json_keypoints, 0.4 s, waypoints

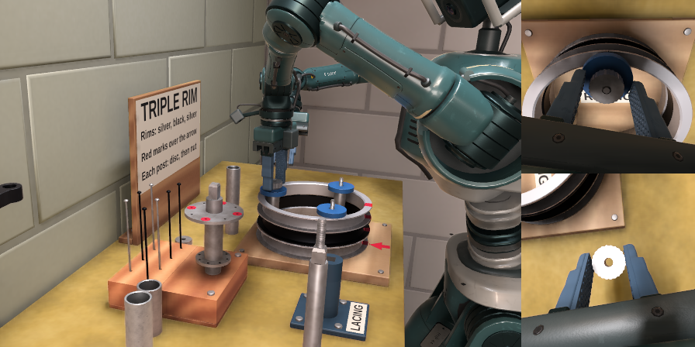R 429 -186 128, -5 50 -87, 99 11 0, 34. L 403 6 133, -3 1 -100, -23 -97 0, 48. Base. Camera 176 1013 456, 24 -93 -29, -96 -26 4
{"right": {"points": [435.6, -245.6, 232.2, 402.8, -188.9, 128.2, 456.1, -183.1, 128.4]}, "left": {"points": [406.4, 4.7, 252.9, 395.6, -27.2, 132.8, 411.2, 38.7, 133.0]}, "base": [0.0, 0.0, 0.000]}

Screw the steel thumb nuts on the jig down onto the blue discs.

{"right": {"points": [435.6, -245.6, 232.8, 419.6, -187.1, 128.8, 439.5, -184.9, 128.9]}, "left": {"points": [406.3, 3.9, 253.9, 420.9, -23.9, 133.2, 386.1, 34.2, 134.6]}, "base": [-0.1, 0.0, 0.000]}
